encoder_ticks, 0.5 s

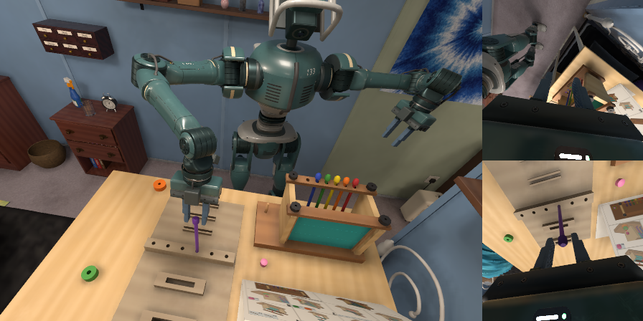R joints 113 52 -116 87 -87 73 -132, 561 -338 221, 26 -7 -96, 25 97 0, 34. L joints 101 83 -78 121 112 -100 -41, 334 324 294, 2 -20 -98, 99 11 -1, 39. Torso joints 507. Base. Camera 869 -304 719, -71 15 -69, 12 99 9
3330,2640,728,3041,1054,2875,549,34,3196,2997,1165,3429,3324,905,1580,39,507,0,0,2048

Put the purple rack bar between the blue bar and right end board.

3318,2636,727,3035,1048,2863,549,0,3195,2997,1165,3429,3324,905,1580,39,507,0,0,2048
